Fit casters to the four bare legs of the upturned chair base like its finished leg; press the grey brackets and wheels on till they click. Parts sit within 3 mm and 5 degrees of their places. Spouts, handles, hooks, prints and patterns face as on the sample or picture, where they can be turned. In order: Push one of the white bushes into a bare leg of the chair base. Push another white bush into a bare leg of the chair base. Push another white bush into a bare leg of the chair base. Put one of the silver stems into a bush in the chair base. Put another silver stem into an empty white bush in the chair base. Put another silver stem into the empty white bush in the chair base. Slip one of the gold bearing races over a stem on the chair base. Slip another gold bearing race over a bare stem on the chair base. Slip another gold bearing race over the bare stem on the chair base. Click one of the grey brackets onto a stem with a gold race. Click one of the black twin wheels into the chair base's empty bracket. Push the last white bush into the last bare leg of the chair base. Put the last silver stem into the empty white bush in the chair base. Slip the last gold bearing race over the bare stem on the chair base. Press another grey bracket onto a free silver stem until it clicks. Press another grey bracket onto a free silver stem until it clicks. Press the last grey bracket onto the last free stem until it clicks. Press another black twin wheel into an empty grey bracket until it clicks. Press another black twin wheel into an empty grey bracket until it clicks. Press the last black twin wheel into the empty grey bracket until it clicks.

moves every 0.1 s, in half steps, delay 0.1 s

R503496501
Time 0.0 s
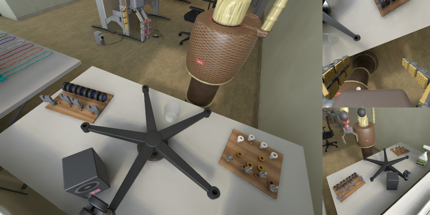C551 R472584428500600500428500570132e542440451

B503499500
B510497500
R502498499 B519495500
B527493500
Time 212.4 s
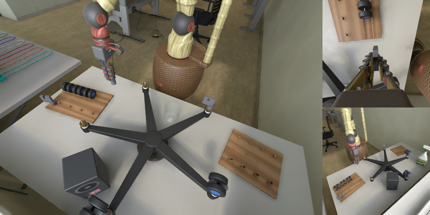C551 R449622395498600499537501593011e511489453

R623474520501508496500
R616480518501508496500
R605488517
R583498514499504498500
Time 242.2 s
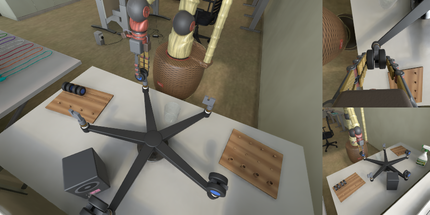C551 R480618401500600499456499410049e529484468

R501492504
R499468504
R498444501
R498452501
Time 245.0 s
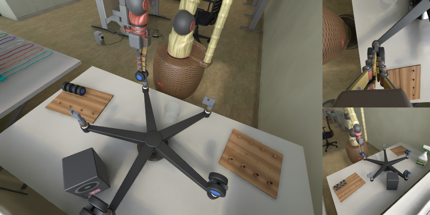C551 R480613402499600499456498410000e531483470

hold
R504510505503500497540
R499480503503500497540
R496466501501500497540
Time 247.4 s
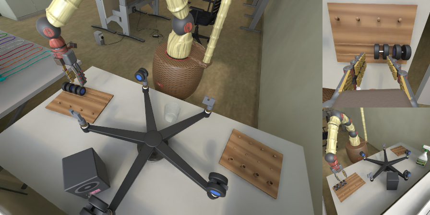C551 R386644405501600500404501528059e465517444

R487518498
R499506498
hold
hold
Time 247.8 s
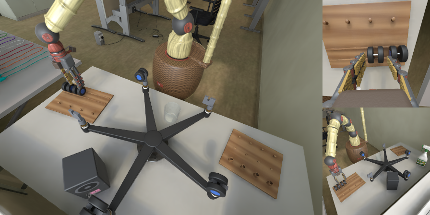C551 R384647405500600500405500531059e463519443

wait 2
R504496499
R506496498
R506496498
hold
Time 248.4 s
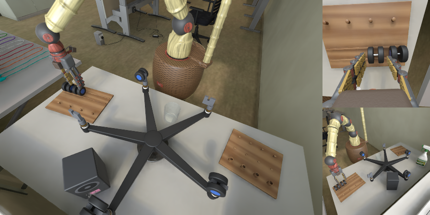C551 R384647405500600500405500530059e463519443

hold
R502504499
R503512501
R503526501
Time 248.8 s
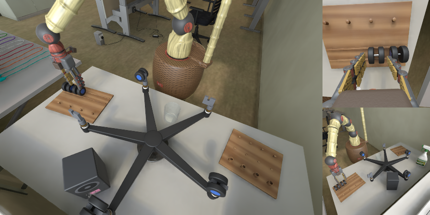C551 R384648405500600500405500530059e463520443

R503532501
R504528501
R502516499498500501500
hold
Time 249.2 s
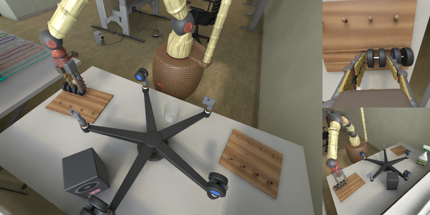C551 R384654405500600500405500530059e461523442

R503498501
hold
R503496501500500500460
R502496499500500500460
R502496499500500500460
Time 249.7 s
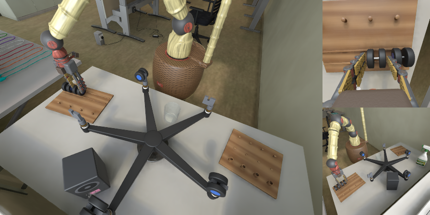C551 R384655405500600500405500530059e461523442

hold
hold
R503498501500500500460
R504498501500500500490
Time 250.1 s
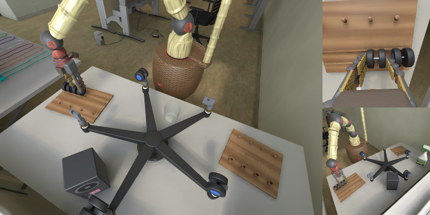C551 R384655405500600500405500530050e460523442

R503498501501500502490
R503498501500500500490
R503498501500500500500
hold
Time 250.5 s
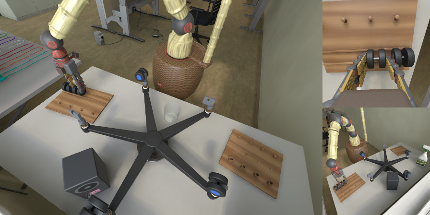C551 R384655405500600499405500530049e460523442

hold
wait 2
R503476501
R504456499
R504450492501496502500
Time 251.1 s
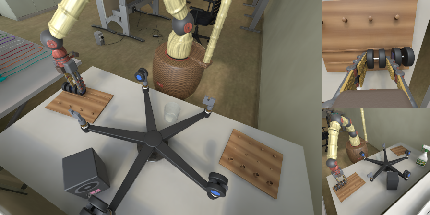C551 R384651405500600500405500530049e462521443

R510460486500492500500
R518460471500484500500
R525446454500474500500
R533430436500462500500
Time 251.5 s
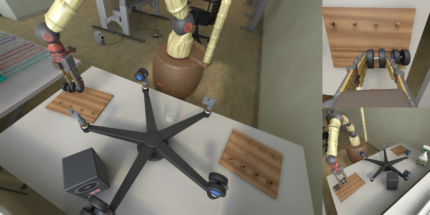C551 R387643399500600500402500520049e466517441

R542420423500456500500
R545416415500452500500
R547416413500450500500
R547416413499448498500
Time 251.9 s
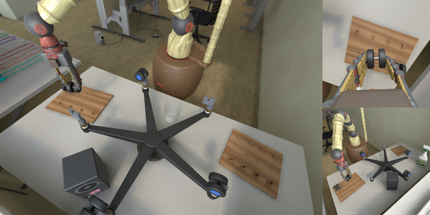C551 R395627383499600500401499487049e474511436

R547418413499448498500
R547420413499448498500
R546422411500448500500
R547428408498446501500
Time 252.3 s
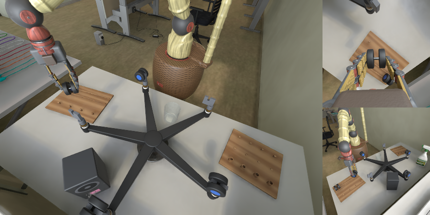C551 R405611364500600501412500452049e480508430

R549436408497446499500
R551448407499444498500
R548460406499444498500
R543482416498452501500
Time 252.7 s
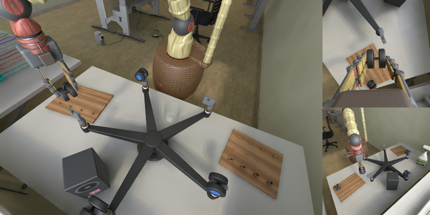C551 R416600342500600501442501419049e484510421

R535498433498460501500
R525514460497472499500
R512520479497484499500
R504522492
